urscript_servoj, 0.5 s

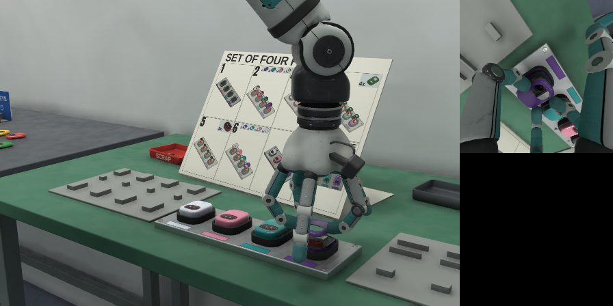R joints 64 58 81 1 41 -139, 327 -553 846, 1 1 -100, 28 96 1, 40, tips 0 -27 134, 101 -33 138, 17 23 133, -16 23 133, -101 -33 139. Torso joints 755. Base. Camera -388 -700 1138, 90 35 -24, 36 -93 -1
servoj([1.1244, 1.0048, 1.4216, 0.0144, 0.7181, -2.4214])
rq_move(190)
set_thumb([0.000, -0.027, 0.134])
set_index([0.101, -0.033, 0.138])
set_middle([0.017, 0.023, 0.133])
set_ring([-0.016, 0.023, 0.133])
set_little([-0.101, -0.033, 0.139])
set_torso([0.755])
set_base([0.000, 0.000, 0.0000])

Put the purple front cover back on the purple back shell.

servoj([1.1266, 1.0238, 1.4113, 0.0103, 0.7050, -2.4202])
rq_move(215)
set_thumb([0.000, -0.022, 0.131])
set_index([0.100, -0.033, 0.139])
set_middle([0.015, 0.021, 0.132])
set_ring([-0.015, 0.020, 0.132])
set_little([-0.100, -0.033, 0.139])
